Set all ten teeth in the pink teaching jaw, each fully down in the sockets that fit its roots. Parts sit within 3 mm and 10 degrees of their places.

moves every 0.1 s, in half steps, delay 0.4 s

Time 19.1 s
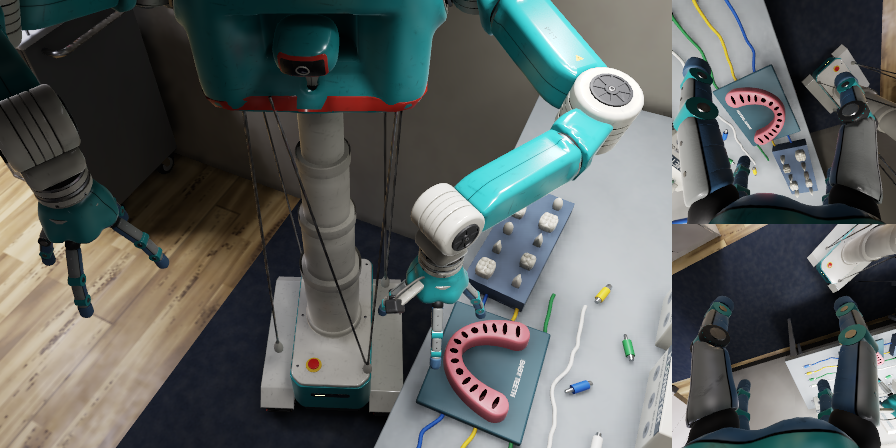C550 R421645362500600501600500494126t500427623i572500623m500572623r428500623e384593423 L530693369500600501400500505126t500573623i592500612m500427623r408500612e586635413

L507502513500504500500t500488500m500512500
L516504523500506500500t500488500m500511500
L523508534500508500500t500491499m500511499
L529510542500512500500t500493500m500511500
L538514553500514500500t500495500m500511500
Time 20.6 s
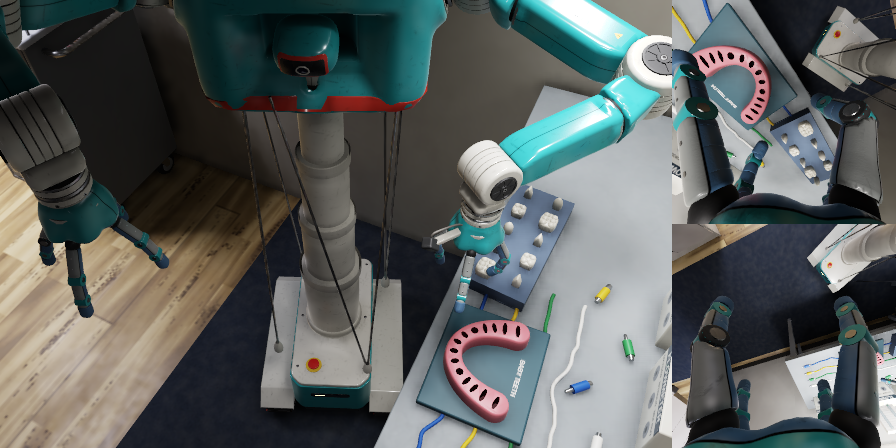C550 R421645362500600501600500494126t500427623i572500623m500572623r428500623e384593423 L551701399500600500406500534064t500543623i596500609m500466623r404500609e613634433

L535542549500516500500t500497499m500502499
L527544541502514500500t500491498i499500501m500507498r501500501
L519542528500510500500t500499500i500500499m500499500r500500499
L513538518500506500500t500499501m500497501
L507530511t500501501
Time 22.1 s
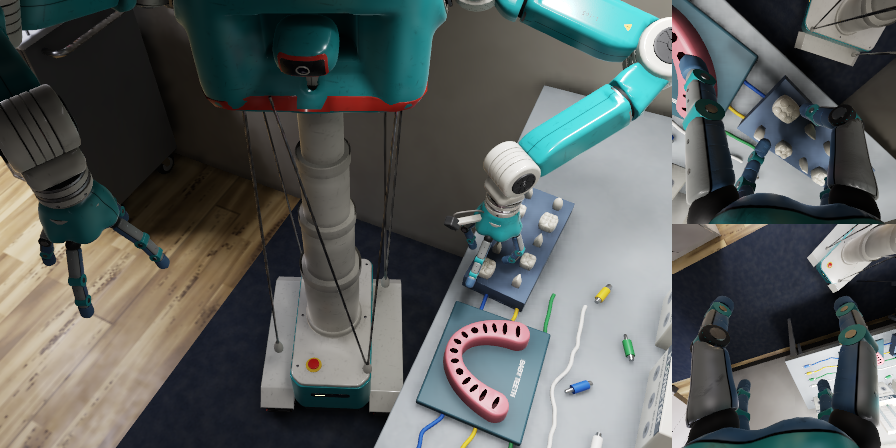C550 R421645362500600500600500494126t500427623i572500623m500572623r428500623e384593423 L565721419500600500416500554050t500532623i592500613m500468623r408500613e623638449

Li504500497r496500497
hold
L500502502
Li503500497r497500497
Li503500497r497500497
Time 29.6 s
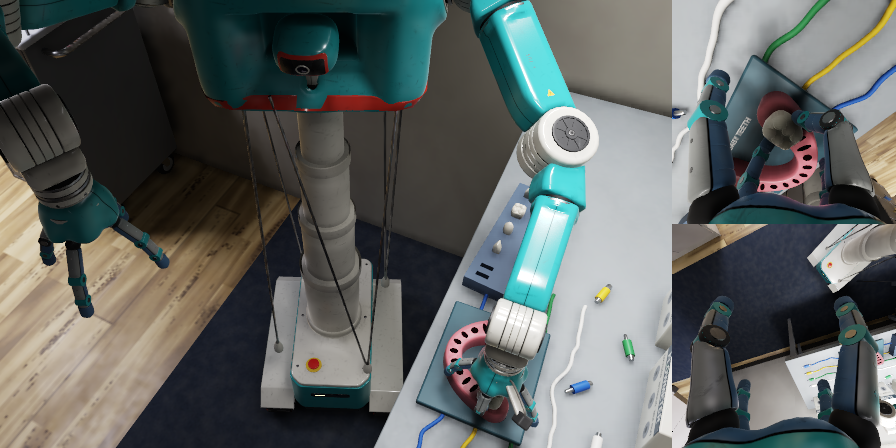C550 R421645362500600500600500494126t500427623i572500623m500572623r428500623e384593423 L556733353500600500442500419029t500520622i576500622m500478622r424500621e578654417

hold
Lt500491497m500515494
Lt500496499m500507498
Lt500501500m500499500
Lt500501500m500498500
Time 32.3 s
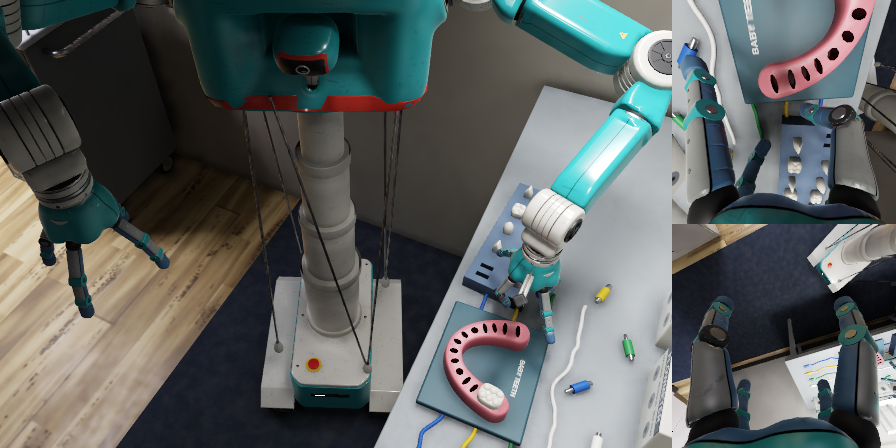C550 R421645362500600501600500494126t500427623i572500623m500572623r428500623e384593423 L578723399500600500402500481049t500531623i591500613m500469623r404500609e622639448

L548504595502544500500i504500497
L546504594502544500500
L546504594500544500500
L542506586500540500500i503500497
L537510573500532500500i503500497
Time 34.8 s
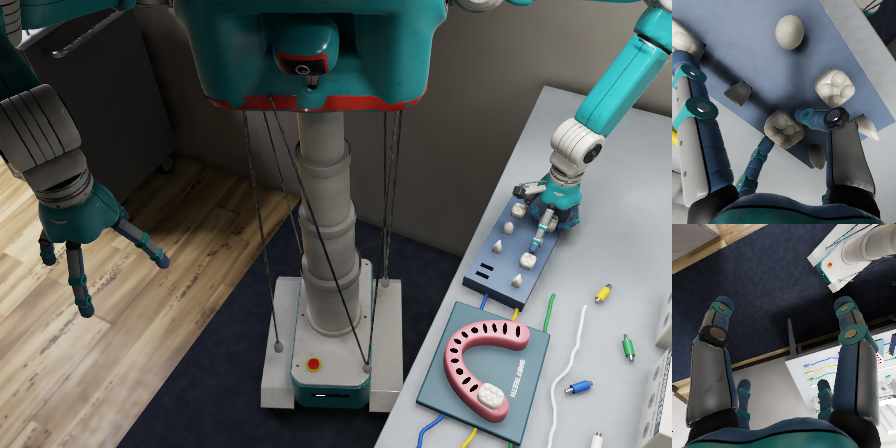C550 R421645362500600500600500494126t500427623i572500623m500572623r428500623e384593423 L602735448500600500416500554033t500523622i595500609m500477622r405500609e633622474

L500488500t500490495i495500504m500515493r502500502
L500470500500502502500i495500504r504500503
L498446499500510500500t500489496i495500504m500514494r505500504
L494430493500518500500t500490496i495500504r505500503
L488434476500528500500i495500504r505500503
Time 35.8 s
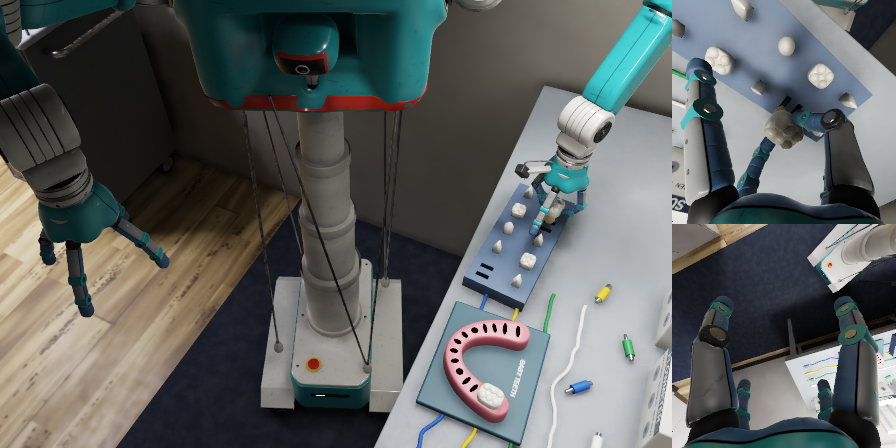C550 R421645362500600500600500494126t500427623i572500623m500572623r428500623e384593423 L600717443500600500429500570029t500521622i587500616m500479622r415500617e631608475

L453500409500550500500i497500501r504500502e484550434
L452500407500550500500i496500502r504500502e476548430
L452502407498550500500
L453502409498550500500i496500502
L455500410500550498500
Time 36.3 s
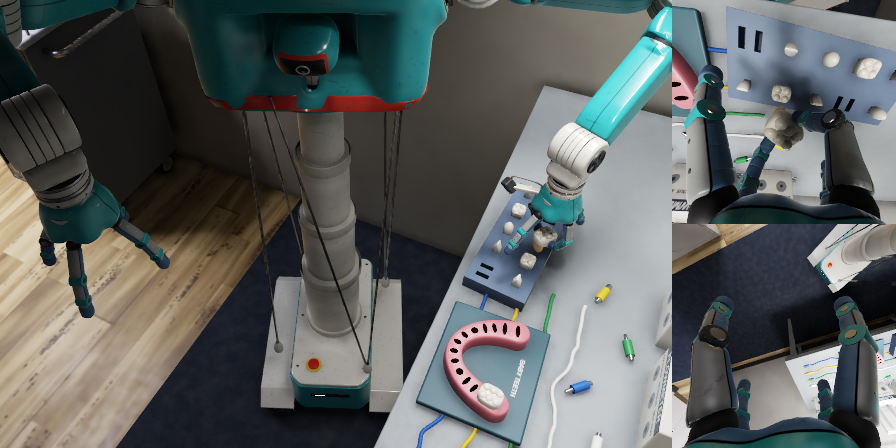C550 R421645362500600500600500494126t500427623i572500623m500572623r428500623e384593423 L588715418500600501467499595029t500521622i581500619m500479622r422500620e629622461

L456502414500548498500
L462514429500540500500
L473526447498528500500
L485530471498514500500
L495530489
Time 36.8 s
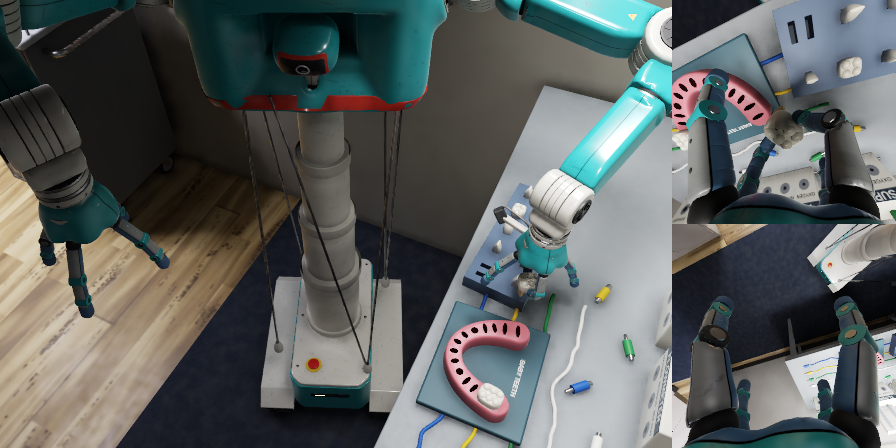C550 R421645362500600500600500494126t500427623i572500623m500572623r428500623e384593423 L575716393500600501514499599029t500521622i576500622m500479622r425500622e619634441

L500524498
L500516502
L499510502
hold
hold
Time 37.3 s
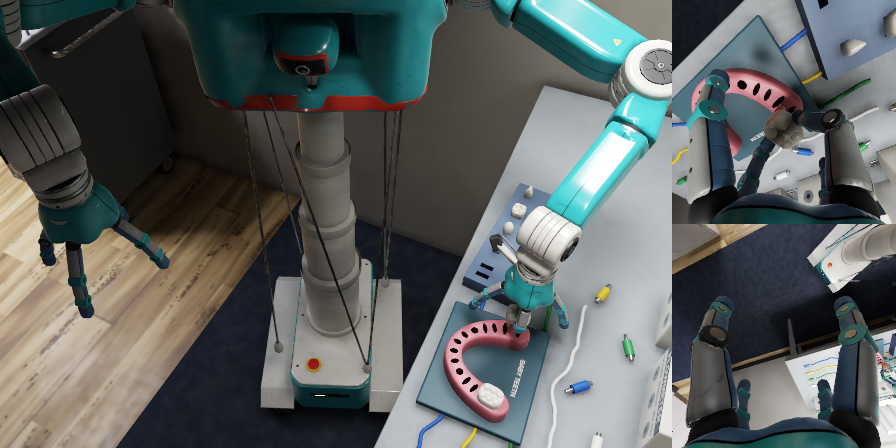C550 R421645362500600500600500494126t500427623i572500623m500572623r428500623e384593423 L571723385500600500526500596029t500521622i576500622m500479622r425500622e613640435

hold
L500500502500502500500
hold
L500500502500500500500
hold
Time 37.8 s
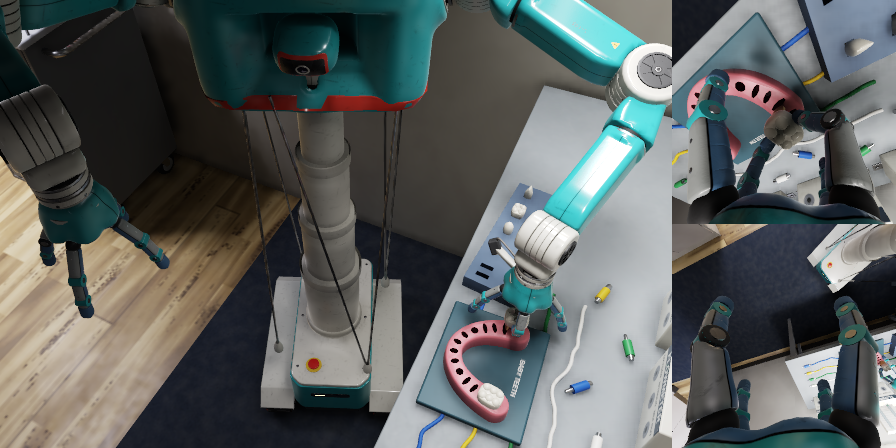C550 R421645362500600501600500494126t500427623i572500623m500572623r428500623e384593423 L571724385500600500526500596029t500521622i576500622m500479622r425500622e613640435

hold
L499504504
L496508507500498500500
L496510507
L499510504
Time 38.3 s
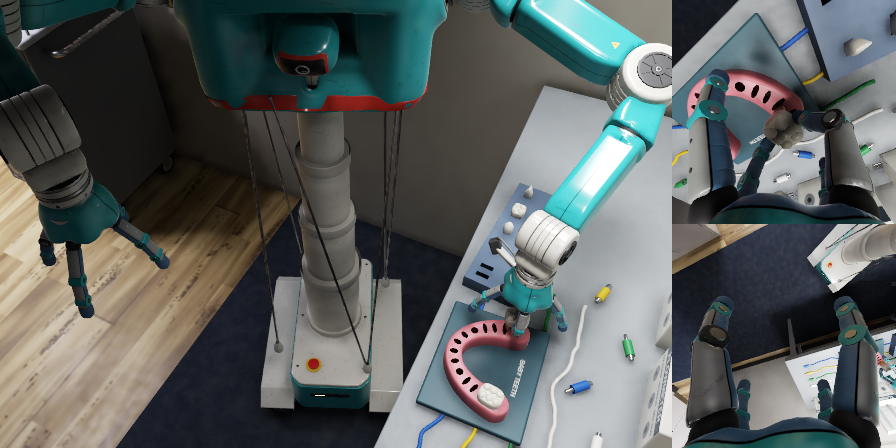C550 R421645362500600501600500494126t500427623i572500623m500572623r428500623e384593423 L571724385500600500527500596029t500521622i576500622m500479622r425500622e613640435

L500512502
L500514502
L500512502
L500512502
L500512502
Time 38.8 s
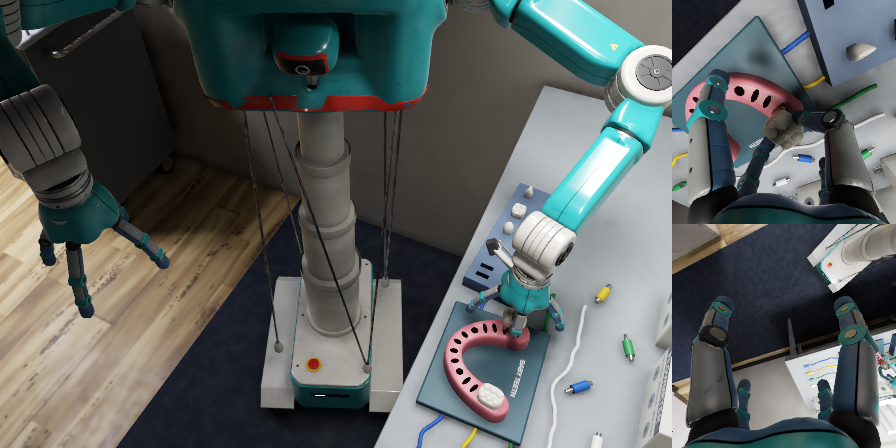C550 R421645362500600501600500494126t500427623i572500623m500572623r428500623e384593423 L571726385500600500526500597029t500521622i576500622m500479622r425500622e612642435

L500512502
L500512502
L500512502
L500512502
L500512502
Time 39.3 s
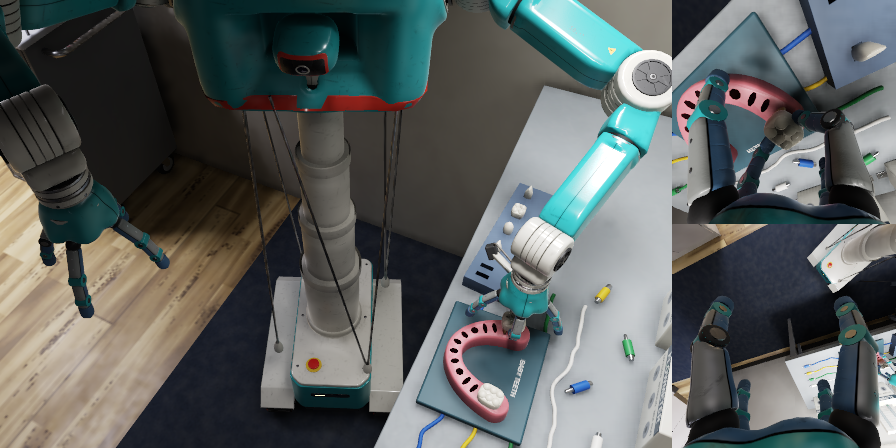C550 R421645362500600501600500494126t500427623i572500623m500572623r428500623e384593423 L571729385500600500526500597029t500521622i576500622m500479622r425500622e611643435

L500512502
L499512502
hold
hold
L500502502
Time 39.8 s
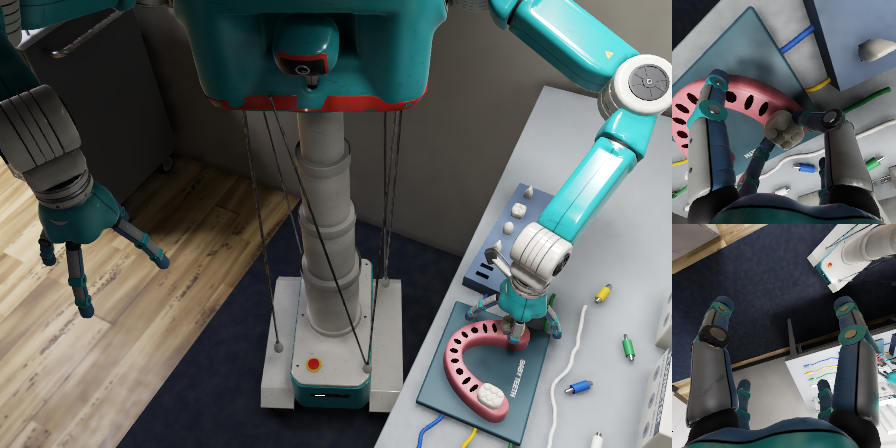C550 R421645362500600501600500494126t500427623i572500623m500572623r428500623e384593423 L571732385500600500526500597029t500521622i576500622m500479622r425500622e611645435

hold
hold
hold
L500502502
hold
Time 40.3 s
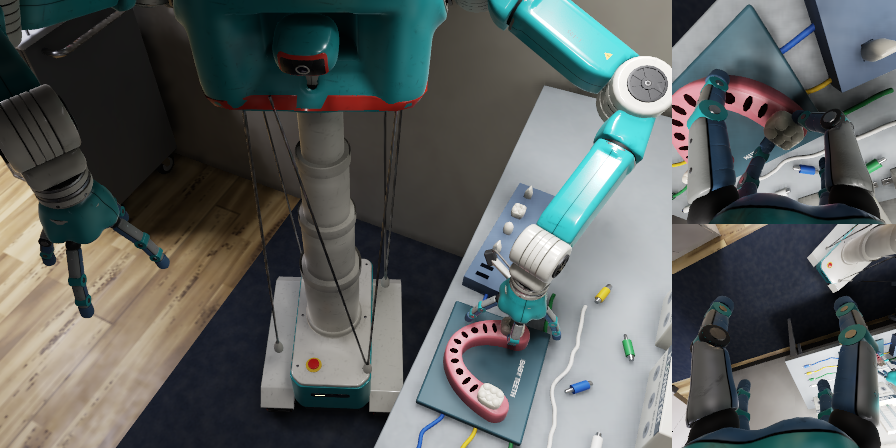C550 R421645362500600501600500494126t500427623i572500623m500572623r428500623e384593423 L571732385500600500526499597029t500521622i576500622m500479622r425500622e610645435

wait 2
Lt500491496i499500500
Lt500496499m500507498
Lt500501500i501500500m500500501
Lt500502500i501500500m500498500
Lt500502500m500498500
hold
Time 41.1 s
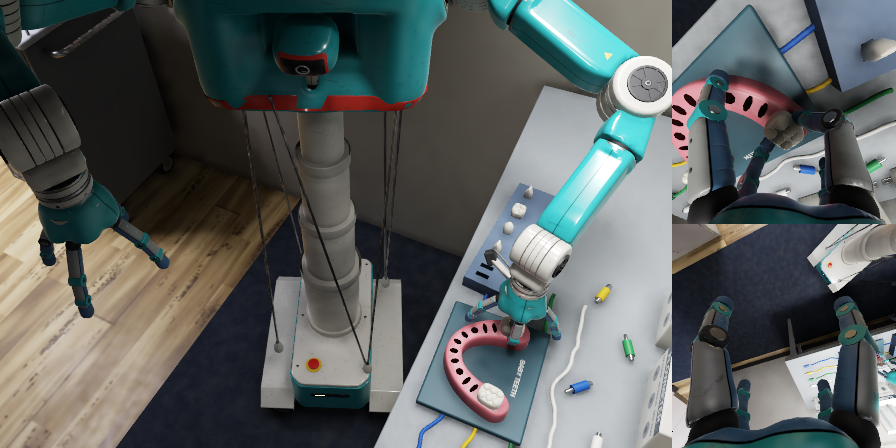C550 R421645362500600501600500494126t500427623i572500623m500572623r428500623e384593423 L571732385500600500526500597029t500521622i575500622m500478622r425500622e610645435

hold
L499492502t500507500i506500497m500494500r493500497
L499478502i511500493m500493500r488500494
L503464512498494500500t500507500i512500493r485500491
L507456529498484500500i511500493r488500491
L516466556500470500500t500502501i510500493m500498501
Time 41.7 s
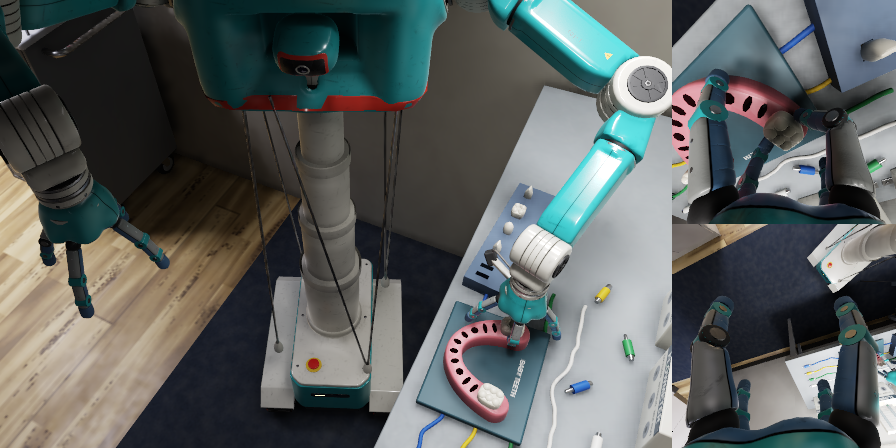C550 R421645362500600501600500494126t500427623i572500623m500572623r428500623e384593423 L571732385500600501526499597034t500523622i576500622m500476623r425500622e611645435

L522482581500458500500i508500493m500500501r494500495
L524494597500450500500t500499500m500502500r493500494
L525498603500446500500t500494499i501500499m500509498r494500495
L526502607500444500500t500497499i502500499m500504499r495500495
L526504607500446500500t500493498i498500502m500509497r498500498
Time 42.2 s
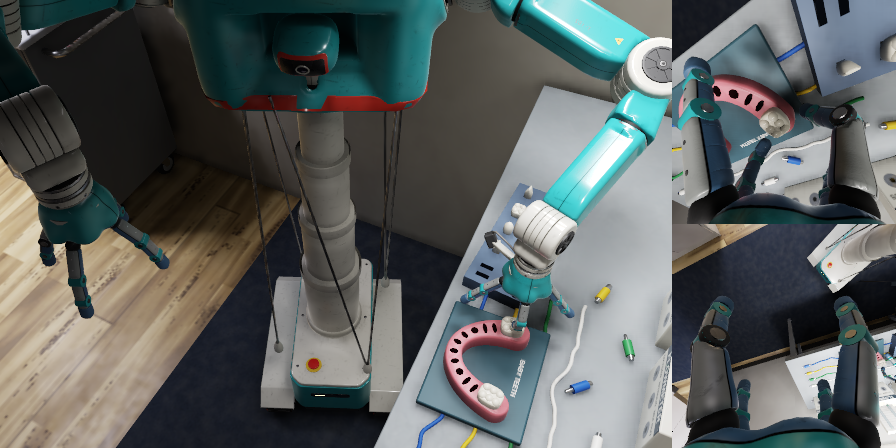C550 R421645362500600501600500494126t500427623i572500623m500572623r428500623e384593423 L573723394500600500510500600049t500532623i592500612m500469623r411500615e619638443

L528502606500446502500t500500501i501500499m500498501r497500497
L528502604500444502500t500501501
L526502605500444500500i503500497r495500495
L526504605500446500500r497500497
L524506597500450500500i502500498r497500497
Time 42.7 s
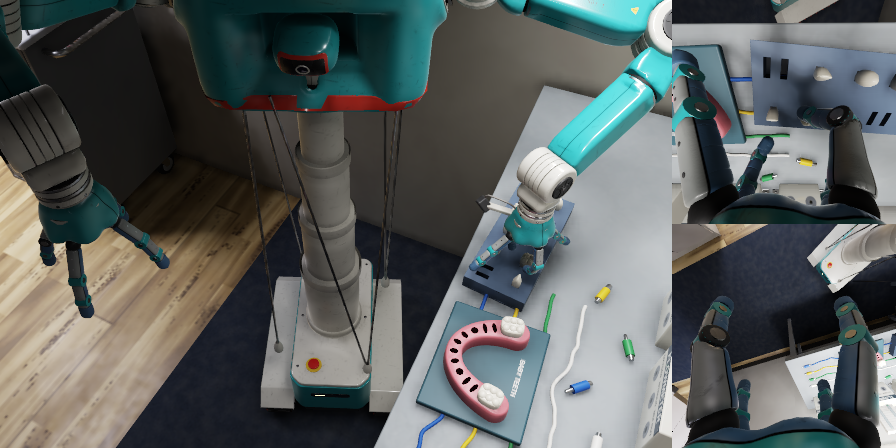C550 R421645362500600501600500494126t500427623i572500623m500572623r428500623e384593423 L580723422501600500461501592037t500526622i595500610m500476621r408500612e629630461

L521510584500456500500m500499500r497500497
L515514562500470500500
L510520541i502500498r497500497
L506520523
L502518510i502500498
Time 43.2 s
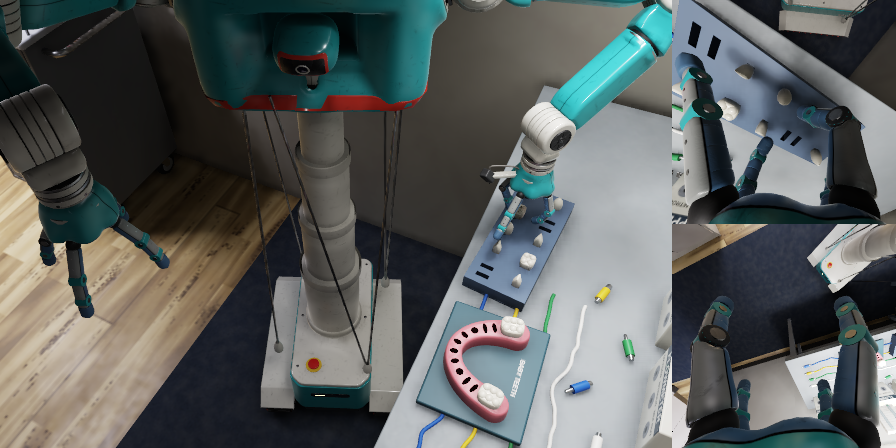C550 R421645362500600501600500494126t500427623i572500623m500572623r428500623e384593423 L587723449501600499422501562042t500528623i593500611m500472623r408500612e633620475

L500512502i502500498
Li504500496
hold
hold
hold
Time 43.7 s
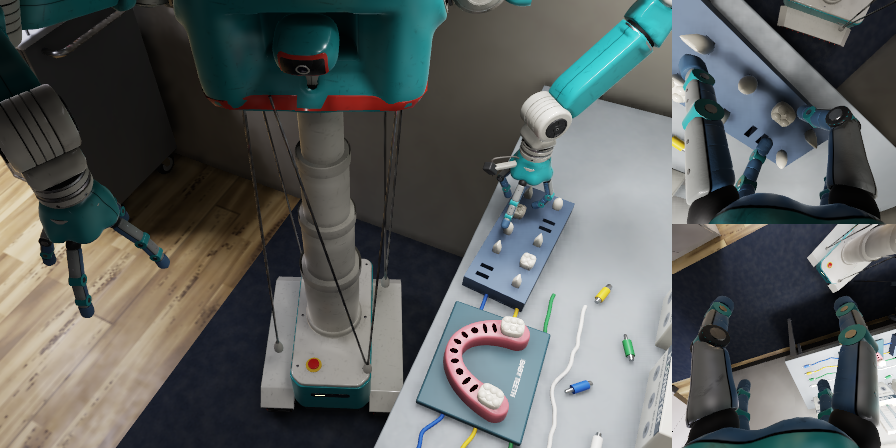C550 R421645362500600501600500494126t500427623i572500623m500572623r428500623e384593423 L589727457501600500416501555043t500528623i592500612m500472623r409500613e633621477

L500512500500498502500t500499500m500501500r495500496
L502522500t500496499i504500497m500506499r496500496
L502528501t500497500i504500496m500503500r496500496
L500530502t500492500m500508500r497500497
L500526502t500499500i502500498m500501500
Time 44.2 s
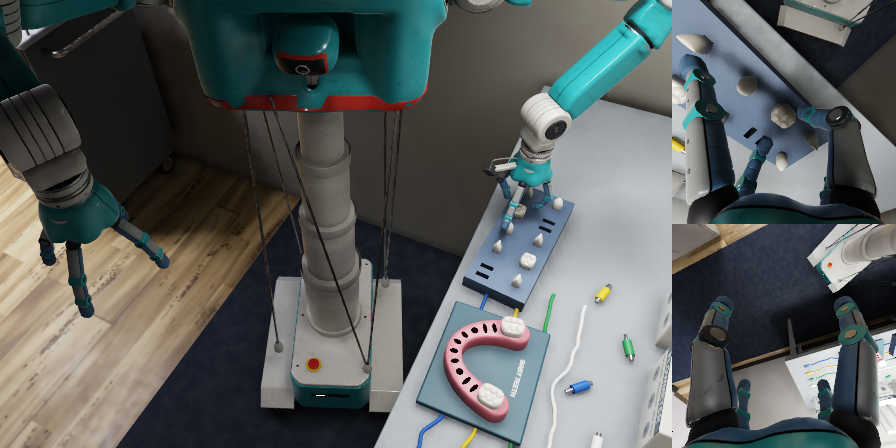C550 R421645362500600500600500494126t500427623i572500623m500572623r428500623e384593423 L589727457501600500416501555043t500528623i592500612m500472623r409500613e633622477

L500518502t500495498i499500501m500508497r498500498
L500510502t500495500i501500499m500505500r497500497
Lt500497501m500503501
Lt500498501i501500499m500501501
L500502500t500499499m500503498
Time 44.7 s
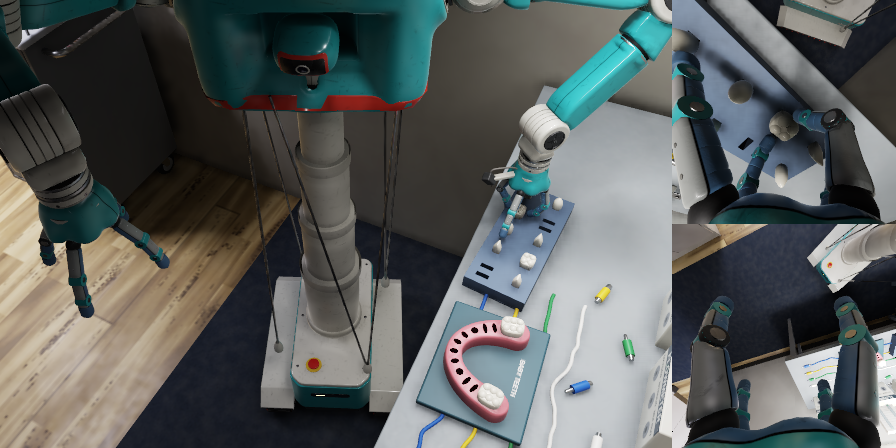C550 R421645362500600500600500494126t500427623i572500623m500572623r428500623e384593423 L589734457500600500416500554031t500522623i596500609m500478623r407500611e633628477

L500500500t500495497i497500502m500510495r498500499
L500486500t500491495i495500504m500515492r501500501
L500468500i495500504m500513493r504500503
L500444498500508500500t500490495i495500504m500513494r506500504
L496428491500516502500i495500504r506500504
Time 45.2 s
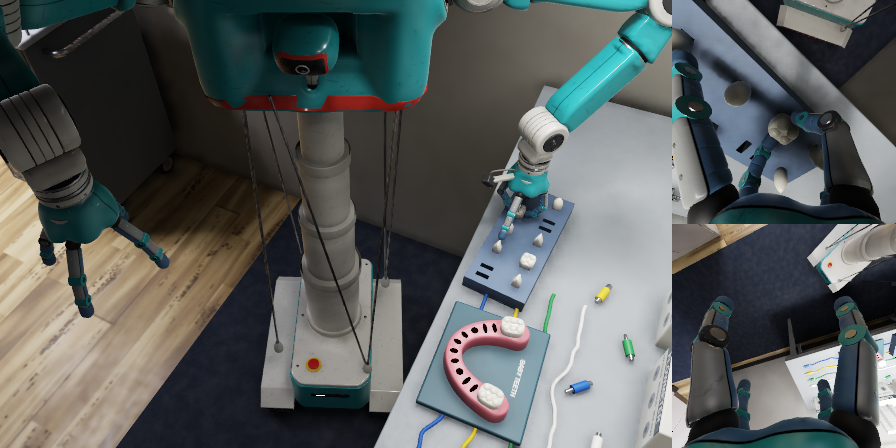C550 R421645362500600500600500494126t500427623i572500623m500572623r428500623e384593423 L589735457500600500416500554024t500519623i596500608m500481622r408500612e633628477

L488432470500522502500i494500504r506500504
L479448448500528500500i494500504r506500504
L470470427502534500500i494500504r506500503
L463488410502536500500i494500503r505500503e494546450
L461498400500538500500i494500503e489554437
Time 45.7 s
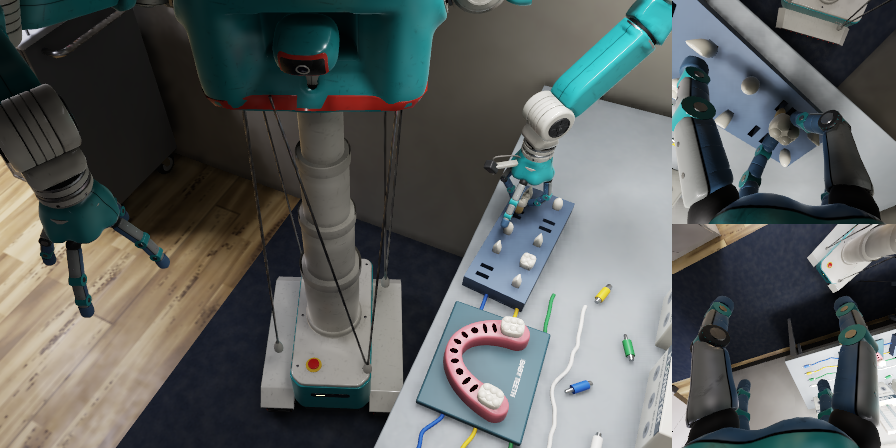C550 R421645362500600500600500494126t500427623i572500623m500572623r428500623e384593423 L588721455499600500421499561022t500518622i589500614m500483621r413500616e632615476

L460502397498538500500i494500503r504500502
L459502399500538500500r502500501
L459500401500538498500
L459500401500538498500i497500502r502500500
L461500400498538500500
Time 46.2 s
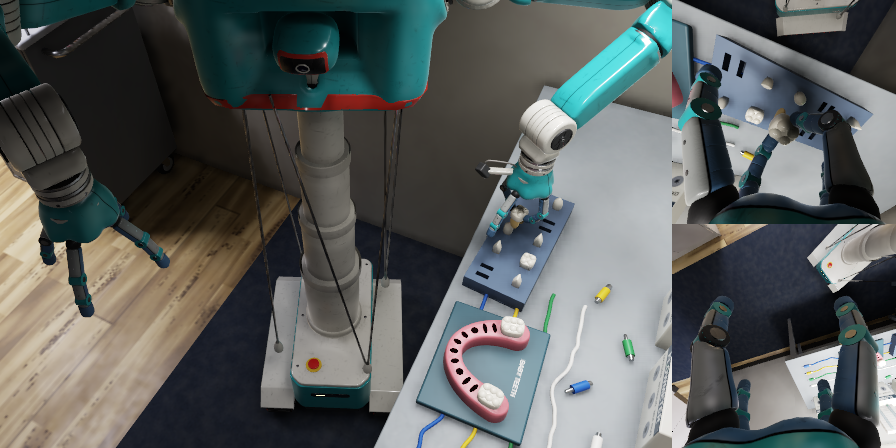C550 R421645362500600500600500494126t500427623i572500623m500572623r428500623e384593423 L579715432500600501444499583022t500518622i580500619m500483621r420500620e630625463

L461502400498538500500
L462504404500538500500
L466512420500532500500
L475522438498524500500
L485530465498514500500
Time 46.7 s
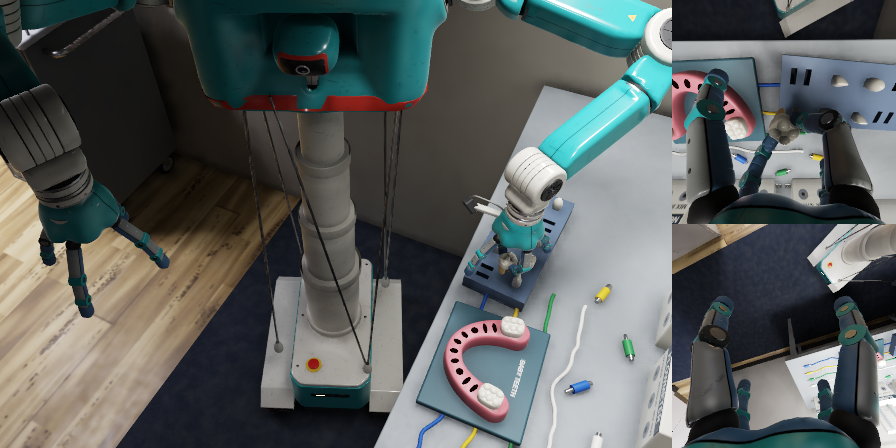C550 R421645362500600500600500494126t500427623i572500623m500572623r428500623e384593423 L569715404500600501477499597022t500518622i576500622m500483621r424500621e620637443

L494532485
L499526496
L500518502
L500510502
hold
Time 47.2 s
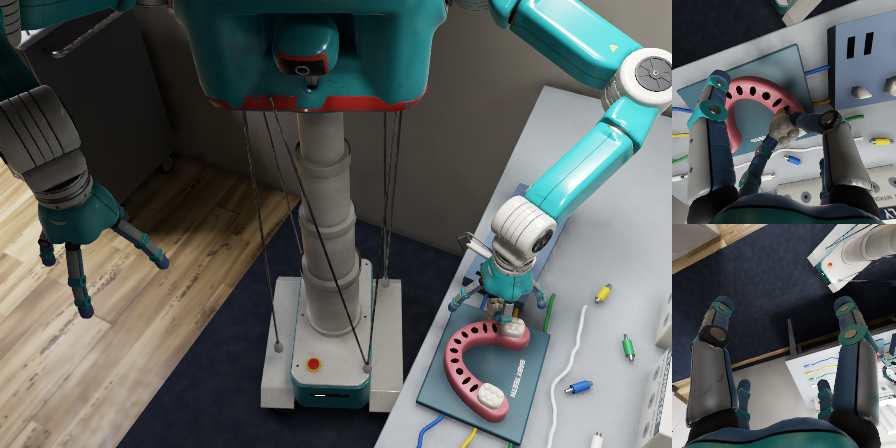C550 R421645362500600500600500494126t500427623i572500623m500572623r428500623e384593423 L562720387500600501500499600022t500518622i575500622m500483622r424500621e610643433

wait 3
L499502504
L497506505500500498500
L497510503
L498512500
L500512502
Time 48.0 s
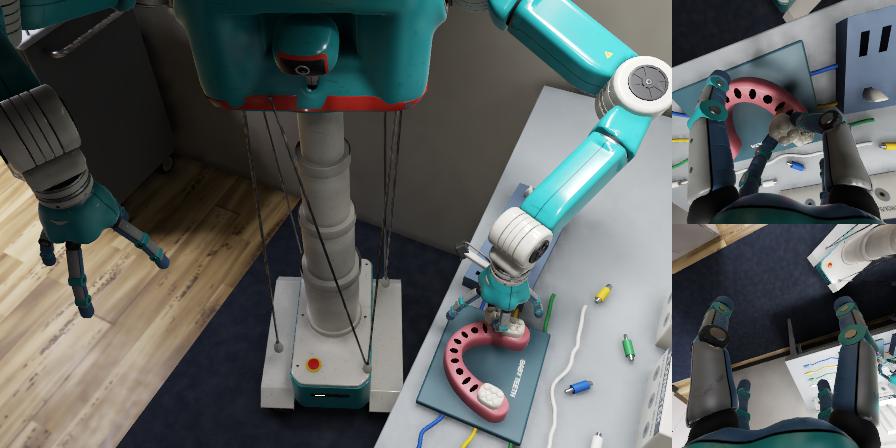C550 R421645362500600501600500494126t500427623i572500623m500572623r428500623e384593423 L562724386500600501499499600022t500518622i575500622m500483622r424500621e609645433

L500512502
L500512502
L500512502
L500512502
L500512502
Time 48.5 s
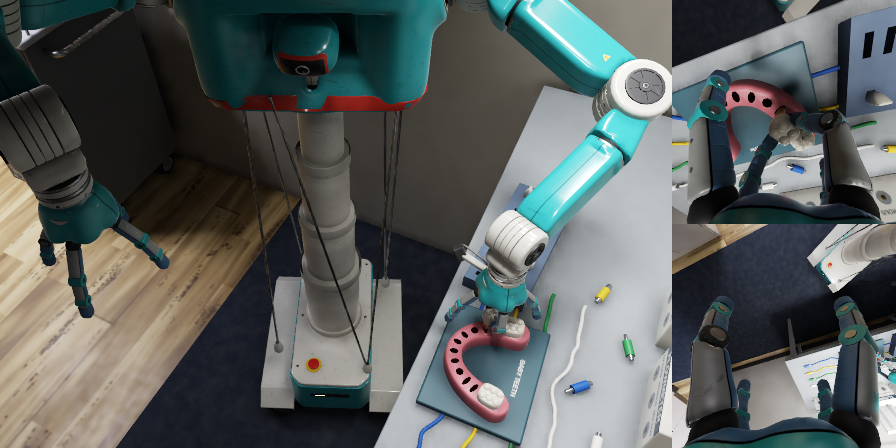C550 R421645362500600501600500494126t500427623i572500623m500572623r428500623e384593423 L561726387501600501499499600022t500518622i575500622m500483622r424500621e609646433

L500512502
L500512502
L499514502
L499514502
L500512502
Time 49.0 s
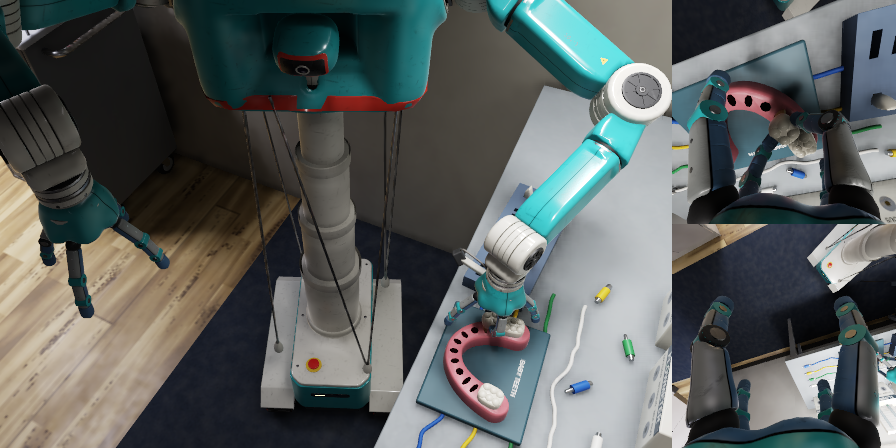C550 R421645362500600501600500494126t500427623i572500623m500572623r428500623e384593423 L561729386501600500499500600022t500518622i575500622m500483621r424500621e608648433

L500512502
L499510502
hold
hold
L500502502
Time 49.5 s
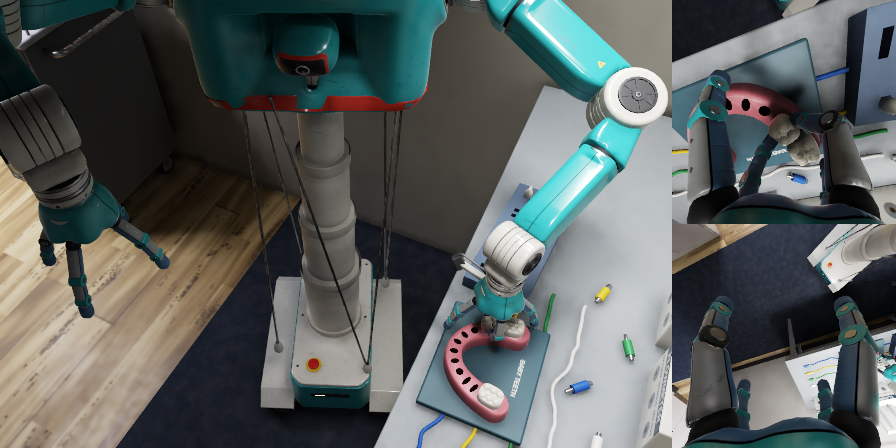C550 R421645362500600501600500494126t500427623i572500623m500572623r428500623e384593423 L562732386501600500499500600022t500518622i575500622m500483622r424500621e607649433

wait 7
Lt500494498m500510496r500500501
Lt500498499m500503499r500500501
Lt500501500m500499500r501500500
L500502502t500502500m500498500r501500500
hold
hold
L500498502t500505500i504500498m500495500r496500498
L499486502t500507501i512500494m500493501r488500493
L501472504498496500500i516500490m500493501r486500492
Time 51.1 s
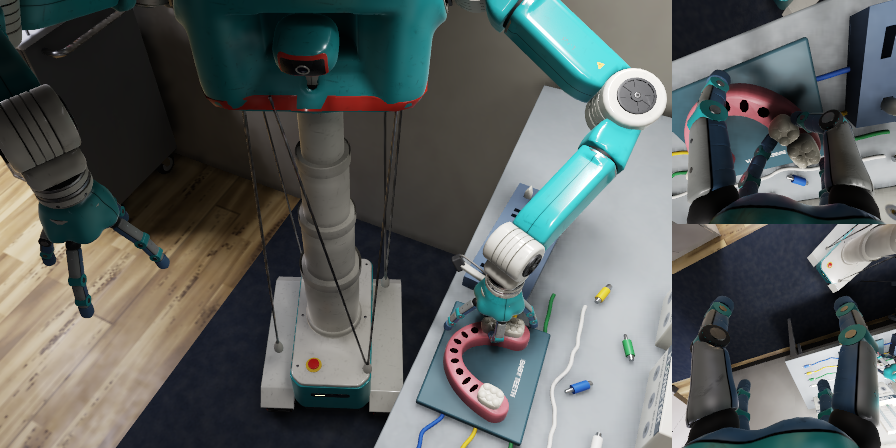C550 R421645362500600501600500494126t500427623i572500623m500572623r428500623e384593423 L562733386501600501499499600026t500520622i575500622m500480622r425500622e607649433

L508462515498486500500t500504501i514500491m500495501r488500493
L520460530500474500500i509500493r489500493
L536472553500458500500i507500494r492500494
L546486571500444502500t500501500m500499500
L553496580500438502500i503500497r498500498
L555500581500436500500i503500497r497500497
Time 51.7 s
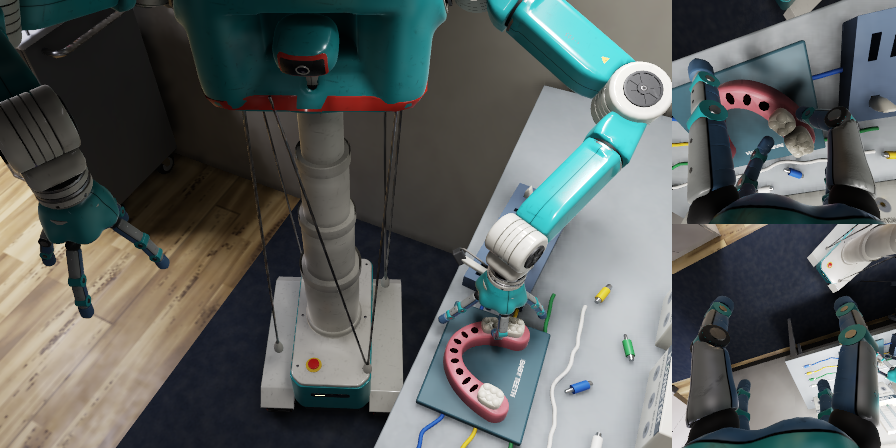C550 R421645362500600501600500494126t500427623i572500623m500572623r428500623e384593423 L563726388500600500492500600040t500527623i590500614m500473623r411500614e612645436

L554502584500436500500r498500498
L553504580498438500500i502500498
L546508569498446500500r498500498
L537512557500458502500r498500498
L524518539500476502500i502500498
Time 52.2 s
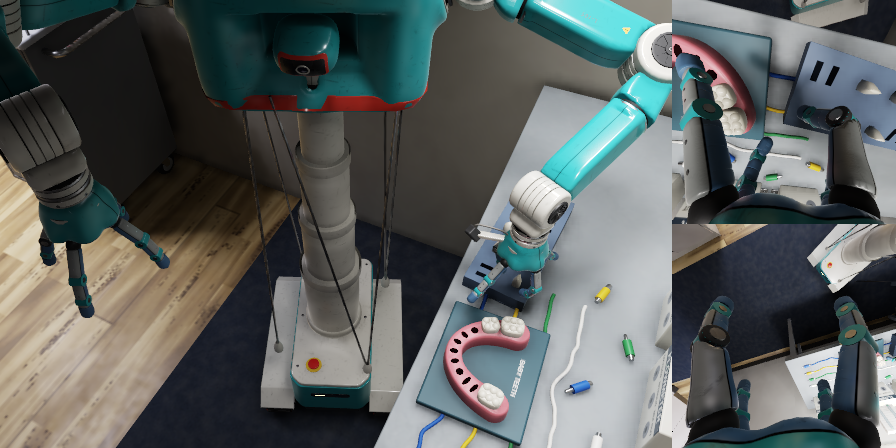C550 R421645362500600501600500494126t500427623i572500623m500572623r428500623e384593423 L576723408500600500442500581042t500528623i593500611m500472623r406500611e625637453

L516520523
L507518511i502500498r498500498
L503514503i504500496
L500510502r496500496
hold
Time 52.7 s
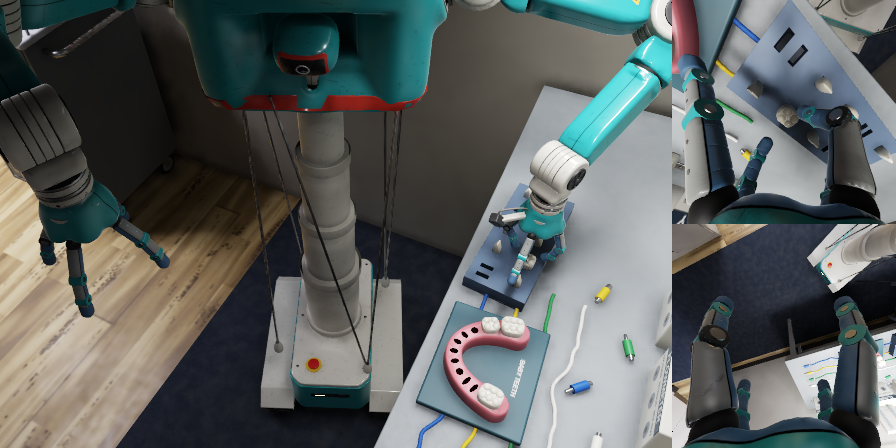C550 R421645362500600501600500494126t500427623i572500623m500572623r428500623e384593423 L586725423500600499416500554043t500528623i592500612m500472623r408500612e630632464

hold
hold
hold
L500510502502500500500t500499500
L500520502t500496499i504500497m500505499r497500497
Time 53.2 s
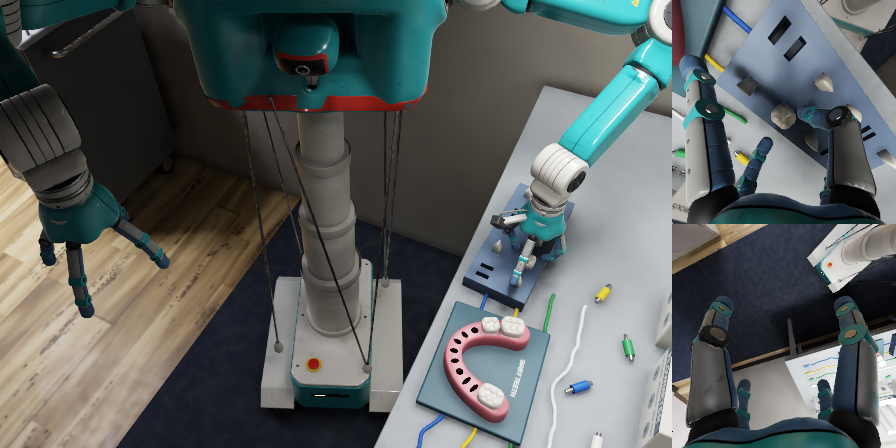C550 R421645362500600500600500494126t500427623i572500623m500572623r428500623e384593423 L586727424500600499416500554043t500528623i592500612m500472623r408500612e630633464

L502528501t500497500i504500496m500503500r496500496
L500530502t500492500m500508500
L500524500t500499500i502500498m500501500
L500518500t500495498i499500501m500508497r497500497
Lt500496500i501500499m500504500r496500496
L500504502t500497501m500503501
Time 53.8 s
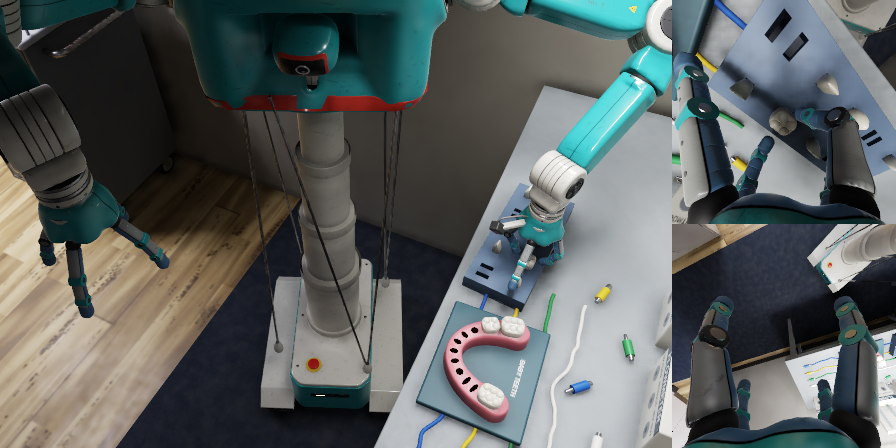C550 R421645362500600500600500494126t500427623i572500623m500572623r428500623e384593423 L587733424500600500416500554035t500524623i595500610m500476623r408500612e629637463

Lt500498501i501500499m500501501
Lt500501501m500504501
Lt500497498m500504498
Lt500492496i497500503m500510495r498500499
L500498502t500488494i495500504m500515491r501500501
